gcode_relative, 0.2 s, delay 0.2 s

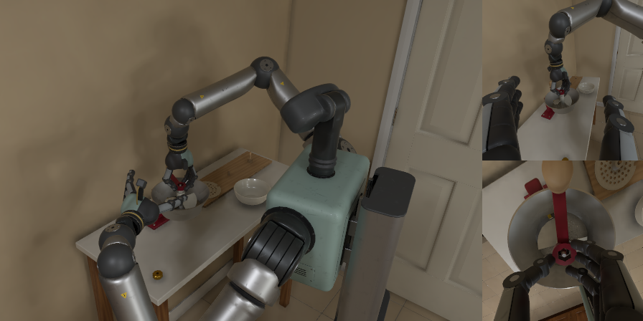R 556 -123 212, 3 -8 -100, -54 -84 5, 28, tips 0 -20 144, 23 21 146, 0 26 147, -23 10 143. L 450 140 378, 28 -96 -7, -94 -26 -21, 126, tips 0 76 145, 23 -74 147, 0 -74 147, -23 -74 147. Base. Camera -158 891 1010, 38 -78 -49, -89 -45 4

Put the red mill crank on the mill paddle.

T1 G91 G1 X0.0 Y0.0 Z0.0 A0.0 B0.0 C0.0 S13.6
T1 M100 (thumb) 0.0 -1.0 1.0
